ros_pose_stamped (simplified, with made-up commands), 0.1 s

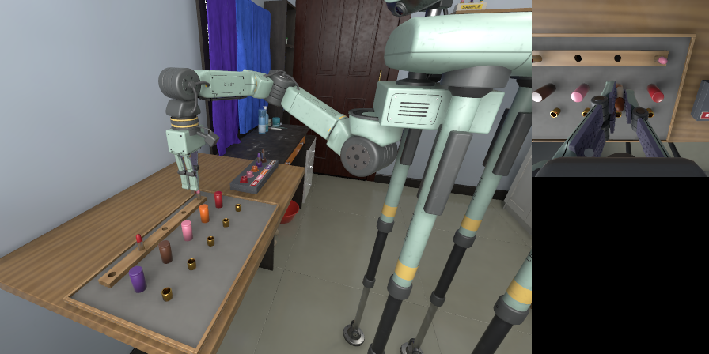R 667 172 121, 0 0 -100, -4 -100 0, 11. Base. Camera 313 681 419, 25 -87 -43, -96 -29 1
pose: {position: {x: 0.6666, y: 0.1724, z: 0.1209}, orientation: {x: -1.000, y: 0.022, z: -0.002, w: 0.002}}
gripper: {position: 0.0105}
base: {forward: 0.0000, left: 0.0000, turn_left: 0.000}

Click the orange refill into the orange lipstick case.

pose: {position: {x: 0.6550, y: 0.1173, z: 0.1199}, orientation: {x: -1.000, y: 0.022, z: 0.002, w: -0.001}}
gripper: {position: 0.0065}
base: {forward: -0.0001, left: -0.0001, turn_left: 0.000}
